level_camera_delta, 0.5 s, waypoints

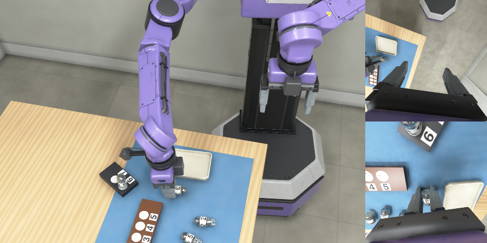R -61 1003 644, 10 99 -1, 5 0 100, 21. L 209 786 723, 0 100 0, 100 0 -8, 89. Camera 1019, -2 76 65, 100 3 0

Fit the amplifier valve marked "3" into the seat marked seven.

R542396524518475494480 L439518487474544546451
